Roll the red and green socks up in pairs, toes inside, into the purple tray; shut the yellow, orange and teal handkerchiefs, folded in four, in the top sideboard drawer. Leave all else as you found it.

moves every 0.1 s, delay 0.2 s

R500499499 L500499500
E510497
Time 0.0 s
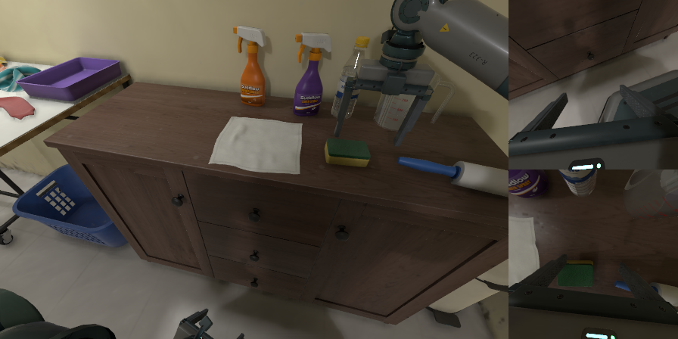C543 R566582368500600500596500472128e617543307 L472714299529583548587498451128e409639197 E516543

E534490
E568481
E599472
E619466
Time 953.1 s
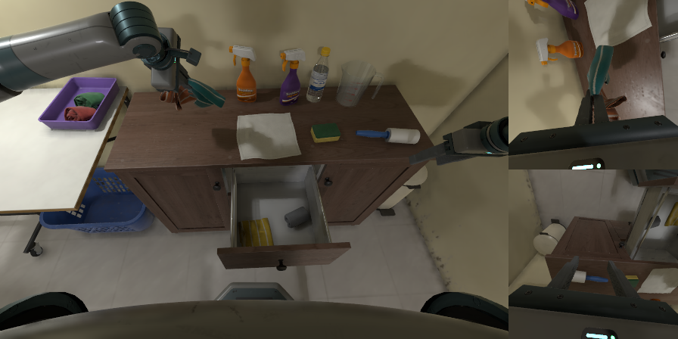C556 R618630346493593536400493499070e663553248 L448604399505581558494558419005e369556322 E500556

hold
hold
hold
hold
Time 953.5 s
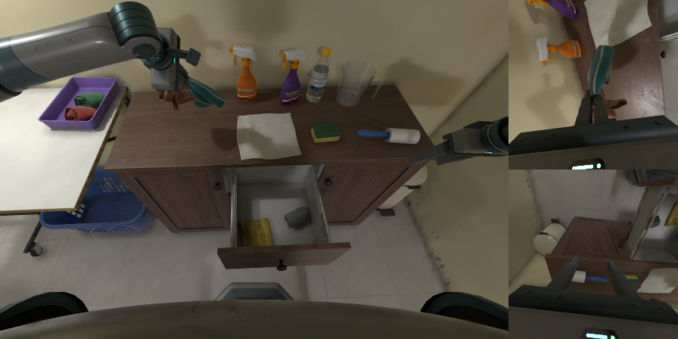C556 R618630346493593536400493499070e663553248 L448604399505581558494558419005e369556322 E500556

L504499494
L510499488499499500500
L519500479497499500500
L526501473496498500500
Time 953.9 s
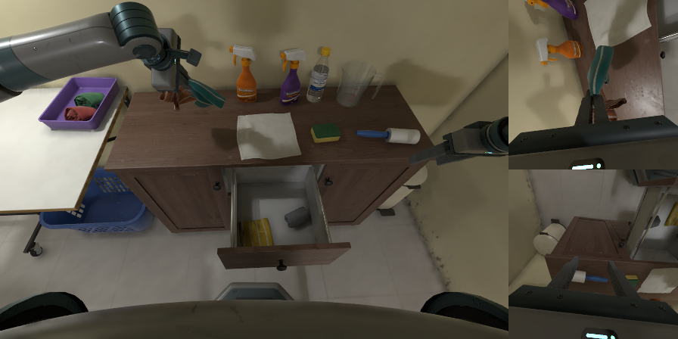C556 R618630346493593536400493499070e663553248 L449604398505581558494558419005e369556323 E500556

L530501470496498500500
L531502469496498500500
L531502469496498501500
L531503469495498501500
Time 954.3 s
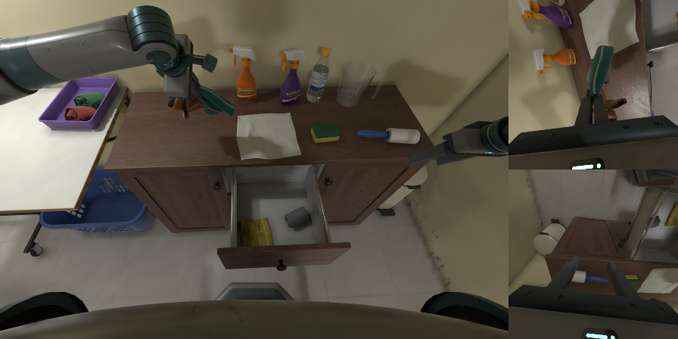C556 R618630346493593536400493499070e663553248 L459605388503584554496555416005e376556327 E500556

L531504469495499500500
L531505469495499500500
L532505470496498500500
L532505470496498500500e535499517
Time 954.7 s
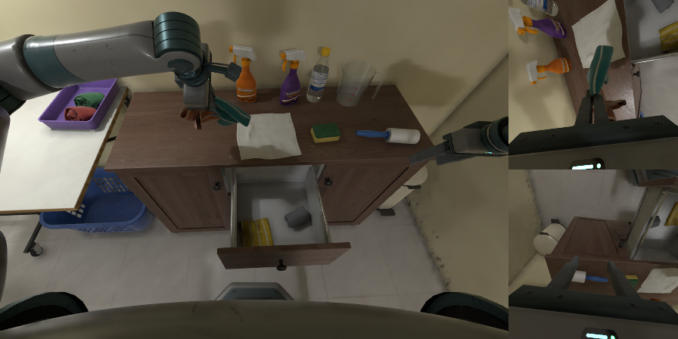C556 R618630346493593536400493499070e663553248 L470607378502587550497550413005e385557333 E500556

L532505470495498500500e536499516
L532506471495498500500
L533506472495498500500
L533508472495499500500e537497513
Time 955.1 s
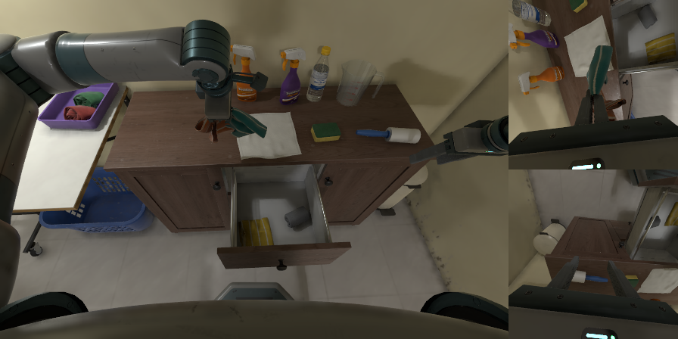C556 R618629346493593536400493499070e663553248 L482608368500589545499545411005e397556339 E500556

L533509473495499500500e537490512
L533510473496499500500e536493511
Re500500502 L532512473496498500500
L532514474496498499500
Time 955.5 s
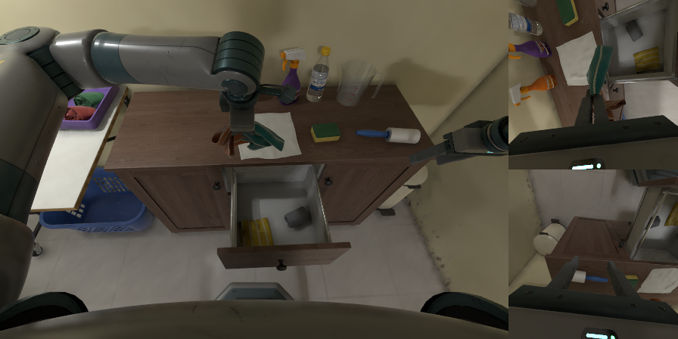C556 R618629346493593536400493499070e663553248 L494611358499592540500540408005e410554343 E500556

L532516475495498499500e538500506
L530521476495499499500e534499505
L524526479495499500500
L518531483495499499500
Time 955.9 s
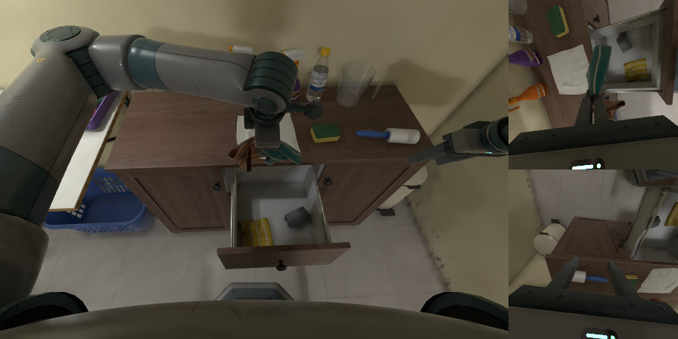C556 R618630346493593536400493499070e663553248 L507619349499594534503534406005e424555346 E500556

L511537488496499499500
L505540492
L502542495499500500500
L501541496499500500500
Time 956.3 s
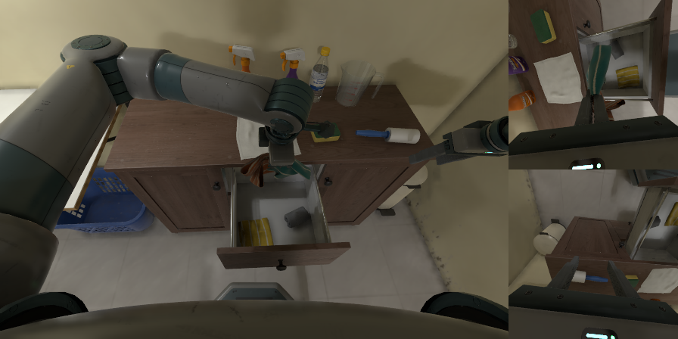C556 R617629346493593536400493499070e663553248 L511632345499595530504530405005e429563346 E500556

L500535497
L499527498
L499515499
hold
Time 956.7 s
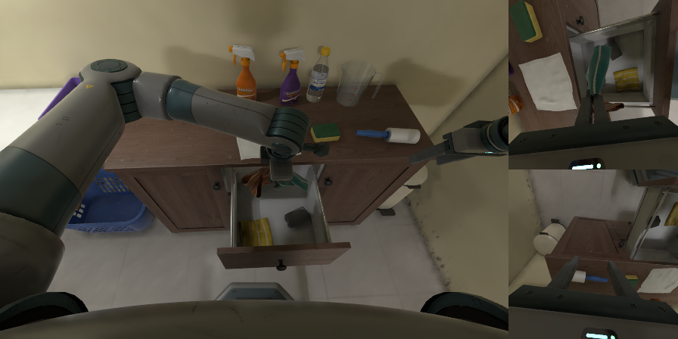C556 R617629346493593536400493499070e663553248 L511644345498596529503529404005e430571344 E500556

hold
hold
hold
hold
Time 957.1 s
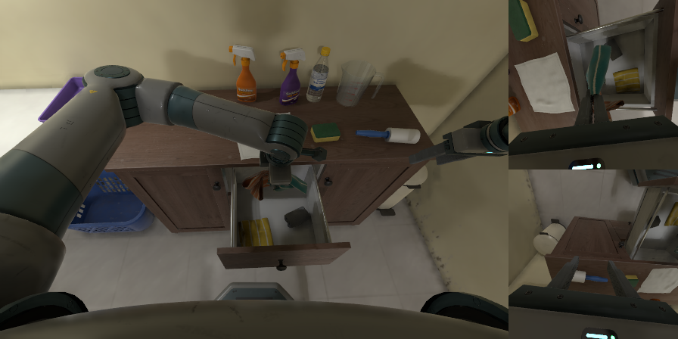C556 R618629346493593536400493499070e663553248 L511645345499596529503529404005e430572344 E500556

hold
L498499499
hold
hold
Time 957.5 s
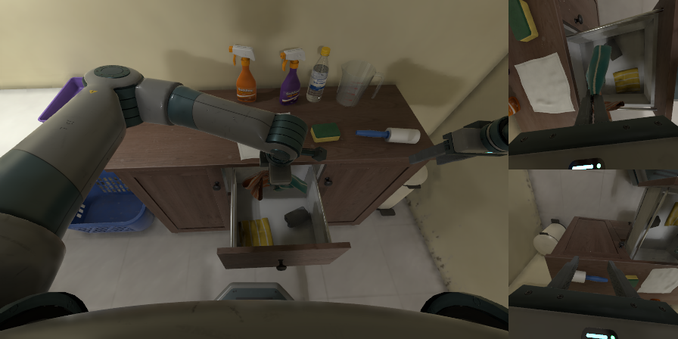C556 R618629346493593536400493499070e663553248 L511645345499596529503529404005e429572344 E500556

hold
hold
hold
L499501502499500499500
L499505506498500499500
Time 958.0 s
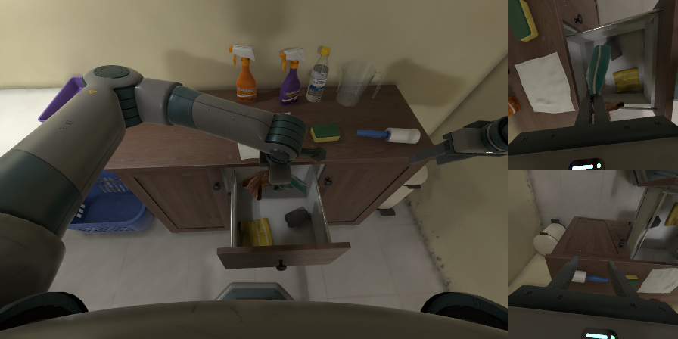C556 R618629346493593536400493499070e663553248 L511645345499596529503529404005e429572344 E500556

L498510511496499499500
L498514514495499499500
L498517515495500499500
L498518515495500499500
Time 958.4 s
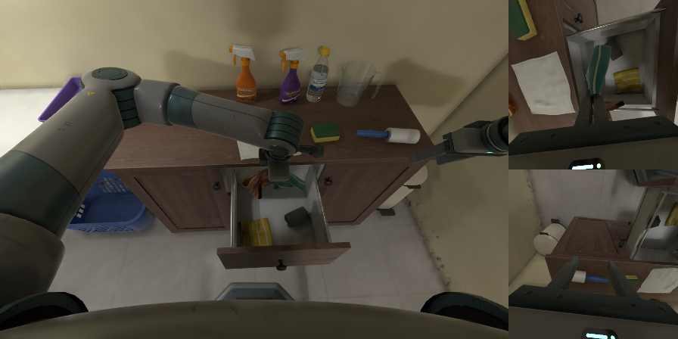C556 R618629346493593536400493499070e663553248 L510648348499597525504525403005e427574343 E500556

L498519514495500500500
L498519513495500500500
L498520512496500499500
L497521511497500499500
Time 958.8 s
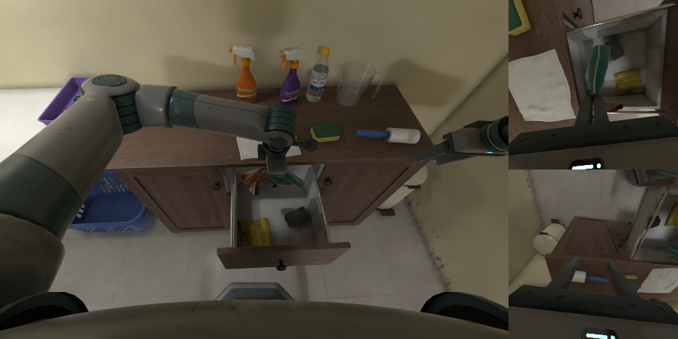C556 R618629346493593536400493499070e663553248 L510655353499598519504519402005e426577343 E500556

L497522510497500499500
L497522510497500500500
L498523509497500500500e505510497
L499523508e505509497
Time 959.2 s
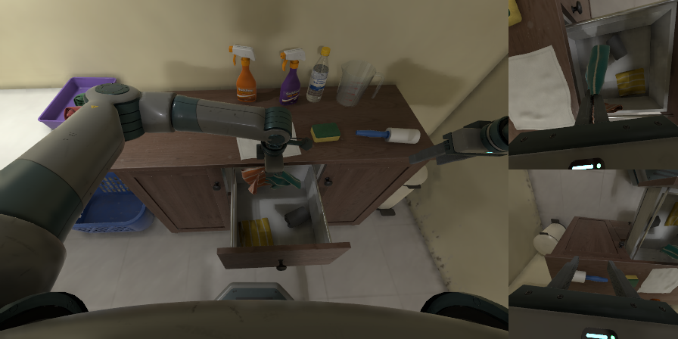C556 R618629346493593536400493499070e663553248 L509663357500599515504515401005e426582341 E500556

L499523508499500499500
L499523507499500499500
L499523507
L499522506
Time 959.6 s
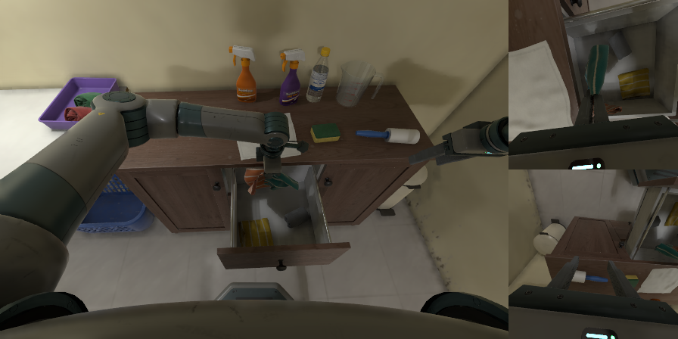C556 R618630346493593536400493499070e663553248 L509673361500599512504512401005e427585340 E500556

L499520505
L499515503
L499508502
hold
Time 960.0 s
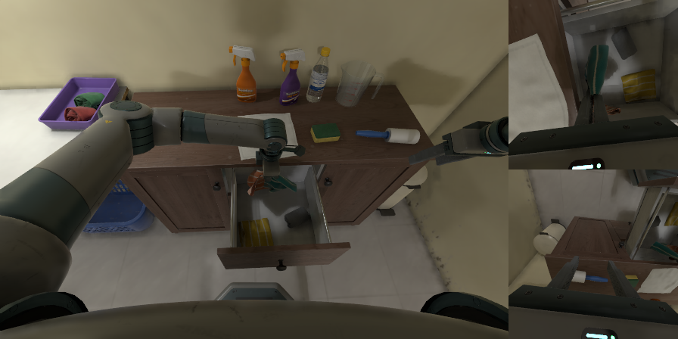C556 R618630346493593536400493499070e663553248 L509680363500599512504512401005e429590339 E500556

hold
hold
hold
hold
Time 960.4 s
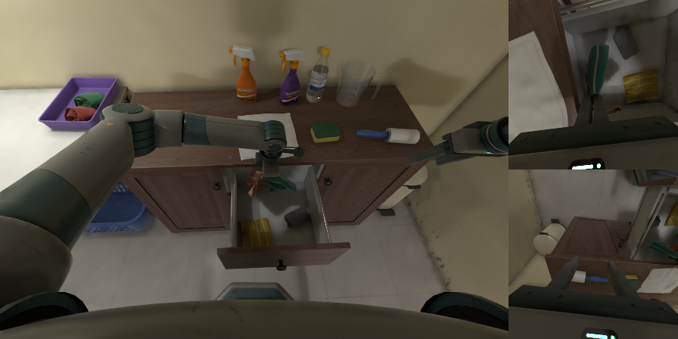C556 R618630346493593536400493499070e663553248 L509681363500599512504512401005e429590338 E500556

hold
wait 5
L498499499502499500500
L497499499505499501500
L496500499509500501500
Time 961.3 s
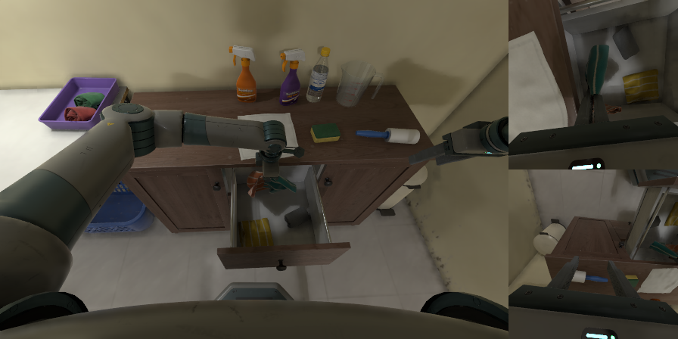C556 R618630346493593536400493499070e663553248 L509680363500599513504513401005e429590338 E500556

L495501500512500501500
L494502501514500501500
L494503502514500501500
L494504502514500501500
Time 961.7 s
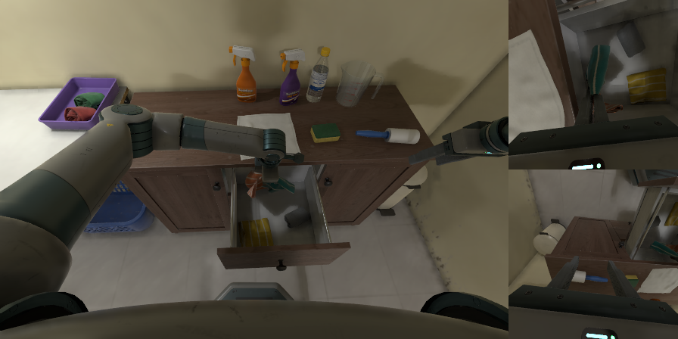C556 R618630346493593536400493499070e663553248 L508681363499597525504525403005e427591338 E500556

L495506503514500500500
L495507504515500500500e502510496
L495508505514500500500e503510496
L495507505512500500500e504509496
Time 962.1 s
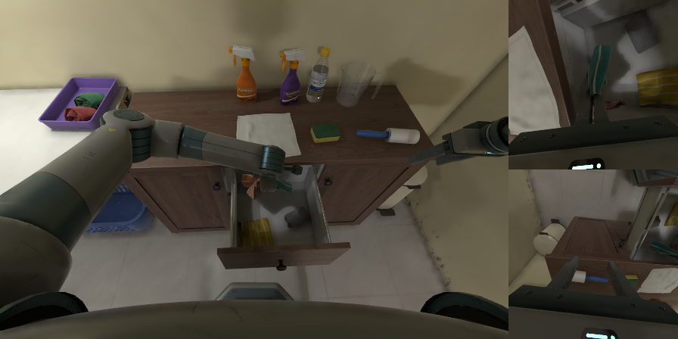C556 R618630346493593536400493499070e663553248 L506683365498591541504541409005e427594337 E500556

L496506504509500500500
L498503502506500500500
hold
hold
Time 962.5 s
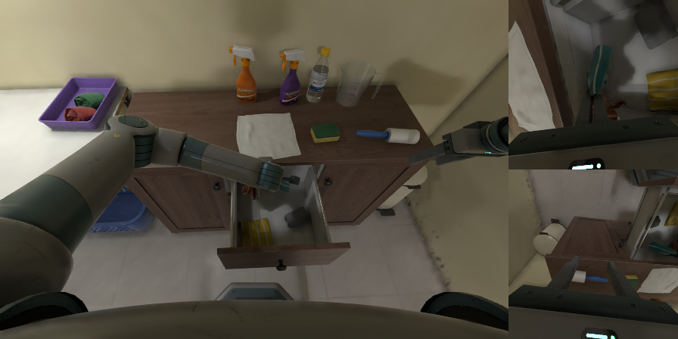C556 R618630346493593536400493499070e663553248 L505686366498585552504552415005e427597335 E500556

L499499499
hold
hold
hold
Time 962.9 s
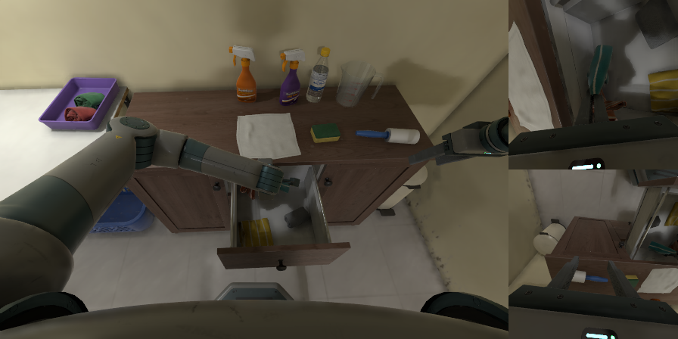C556 R618630346493593536400493499070e663553248 L505686366498585553504553415005e427597335 E500556

hold
hold
hold
hold
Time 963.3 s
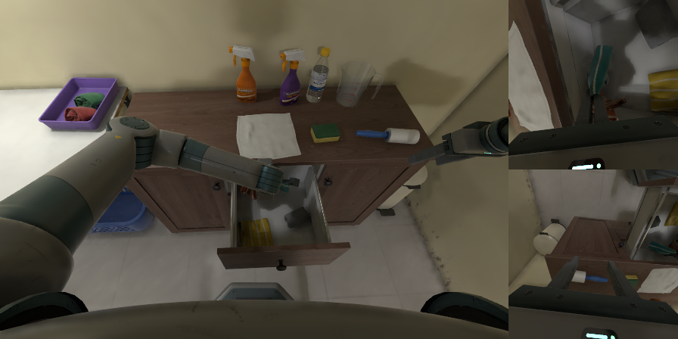C556 R618630346493593536400493499070e663553248 L505686366498585552504552415005e427597335 E500556

L498502500
L497504500
L496508501501500500500
L496511501
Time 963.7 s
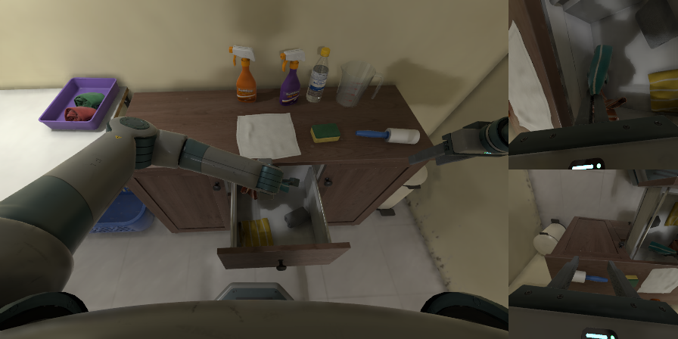C556 R618630346493593536400493499070e663553248 L504687367498585552504552415005e427597335 E500556

L496513500
L497513499
L498512497500499500500
L500512494499497500500
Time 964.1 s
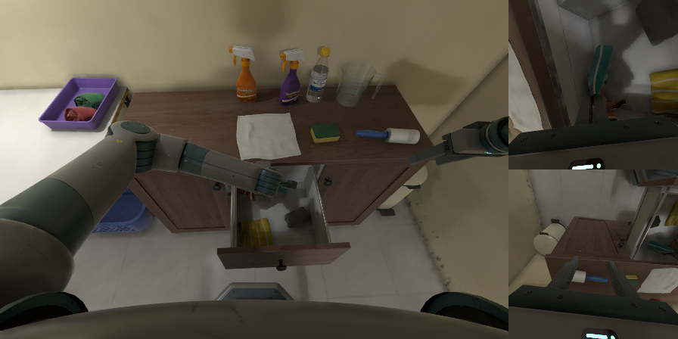C556 R618630346493593536400493499070e663553248 L503692367497585553503553415005e427600334 E500556

L501511491
L501510490499496499500
L502509489499497499500
L502508488499497500500
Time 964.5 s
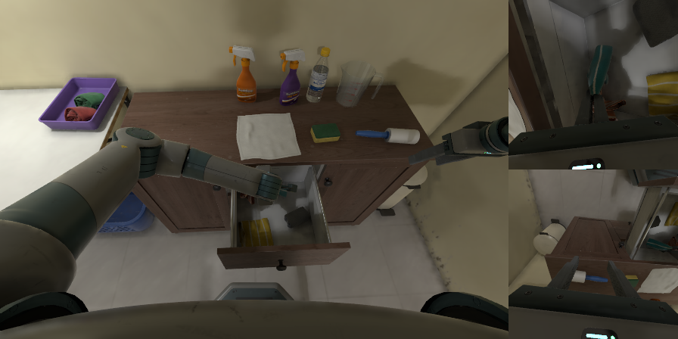C556 R618630346493593536400493499070e663553248 L504696364496586552507552415005e429603332 E500556

L502506489499497500500
L502504492
L501502495
hold
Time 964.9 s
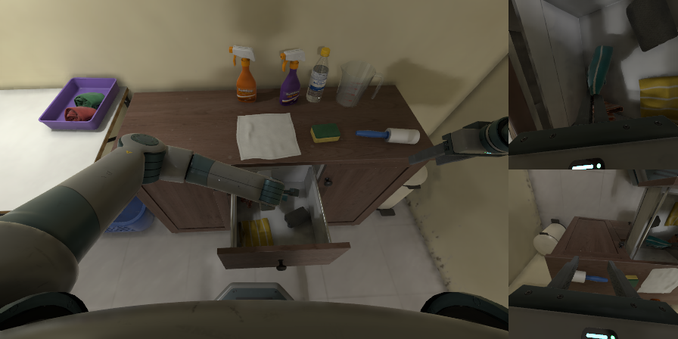C556 R618630346493593536400493499070e663553248 L504698361494586550509551414005e430606330 E500556

hold
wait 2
L500501497499499500500
L501502496
L503504494499498500500e507502500
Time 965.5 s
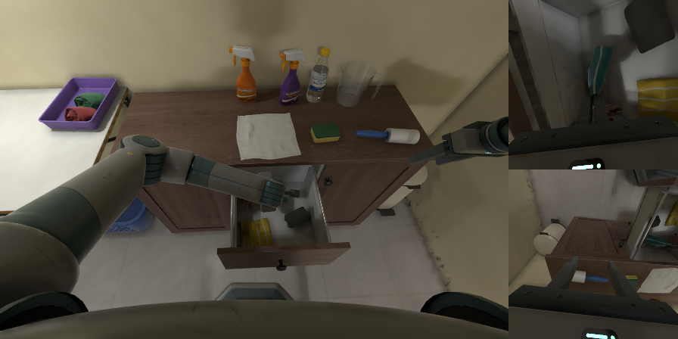C556 R618630346493593536400493499070e663553248 L505699360494586550510550414005e431607330 E500556

L504506492499498499500
L504507491499497499500
L504507490498497500500
L505507491499497500500
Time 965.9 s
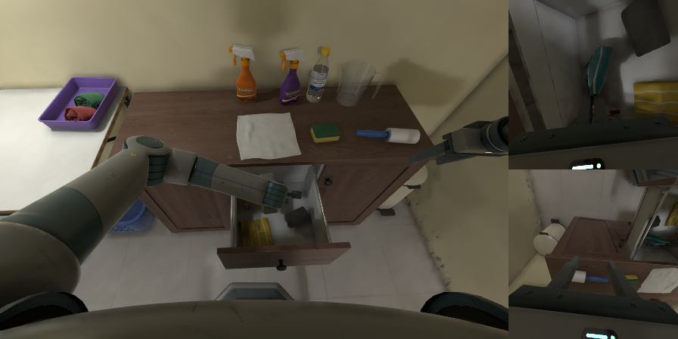C556 R617630346493593536400493499070e663553248 L506701358493587549512549414005e433608330 E500556

L506507492499497500500
L506508492499497499500
L505507492499497499500
L504506493
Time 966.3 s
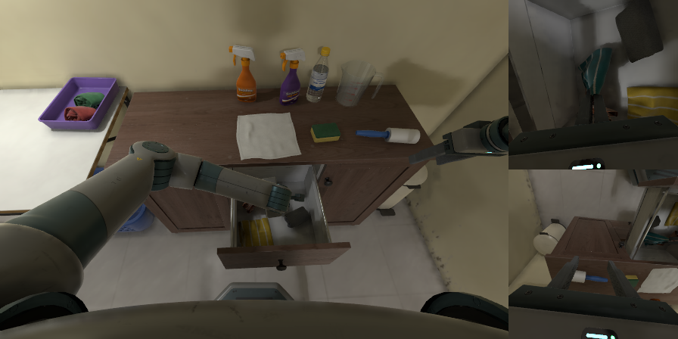C556 R618629346493593536400493499070e663553248 L508704355492588547515547413005e436610328 E500556

L503504495500498500500
L502503497
L501501498
hold
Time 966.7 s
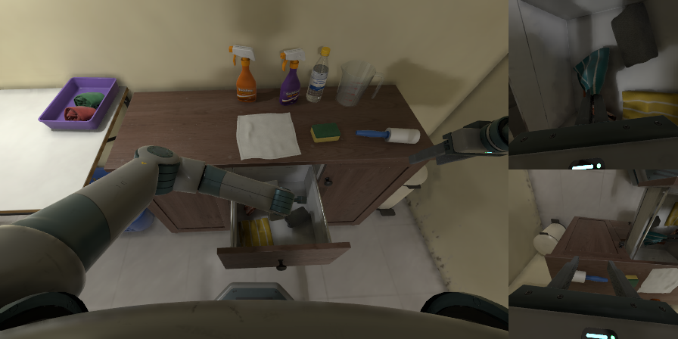C556 R617629346493593536400493499070e663553248 L509706354491588546517547413005e438612327 E500556

hold
L500500498
L501502497
L503505495501499500500
L503507494
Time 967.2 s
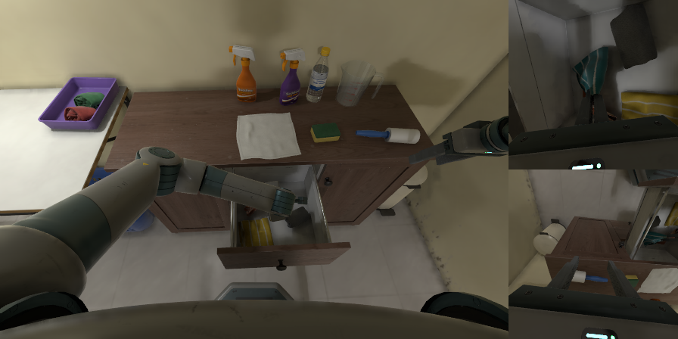C556 R617629346493593536400493499070e663553248 L510706353491588546517547413005e438613326 E500556

L503508494501498500500
L503508494
L504509493502499499500
L503509493
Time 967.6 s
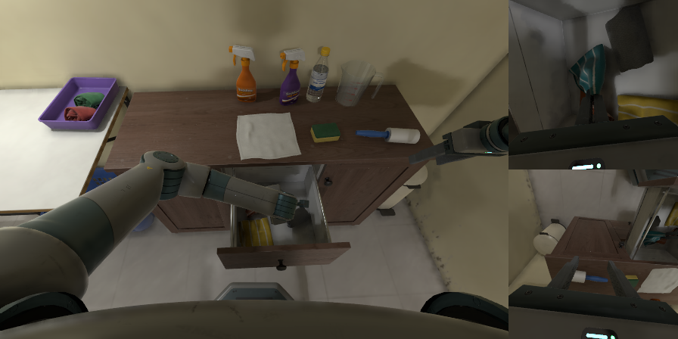C556 R617629346493593536400493499070e663553248 L511709352490588546519548414005e441615324 E500556

L502507494502500500500
L501505496
L501503497
hold
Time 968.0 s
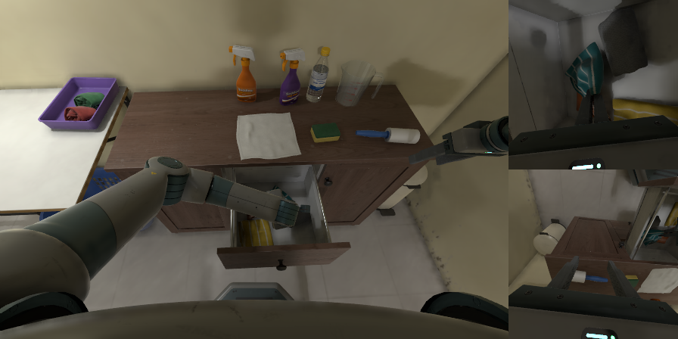C556 R617629346493593536400493499070e663553248 L512712350490587548519549415005e442618322 E500556

hold
hold
L499498498499500500514
L499497496498500499517
L500495495496500499500
